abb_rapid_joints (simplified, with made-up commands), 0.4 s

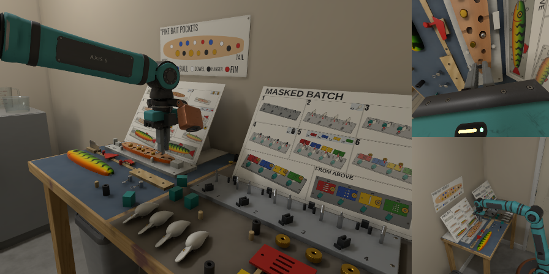R joints 54 13 88 0 79 82, 487 -589 66, 0 0 -100, 69 -72 0, 10. Base. Camera -267 -637 300, 96 -11 -26, -11 -99 3
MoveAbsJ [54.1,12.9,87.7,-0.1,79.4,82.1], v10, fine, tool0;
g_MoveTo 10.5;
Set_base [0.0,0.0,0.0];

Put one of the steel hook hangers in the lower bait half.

MoveAbsJ [54.0,13.1,88.4,-0.2,78.4,82.2], v30, fine, tool0;
g_MoveTo 0.0;
Set_base [0.0,-0.2,0.0];
